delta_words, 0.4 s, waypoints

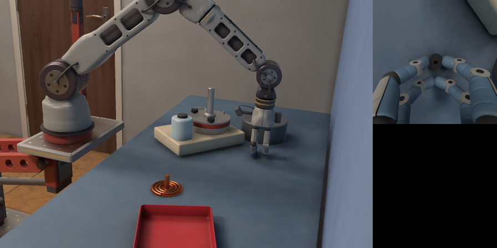R 254 530 1236, -1 100 0, 24 0 97, 18, tips 18 -15 147, 18 19 146, -18 6 143, -18 -6 143. Camera 551, 1 34 94, 100 -4 0

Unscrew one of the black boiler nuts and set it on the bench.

R left 1 down 5 tipaway 0 open 3t500498500i500501500m500502500r500498500
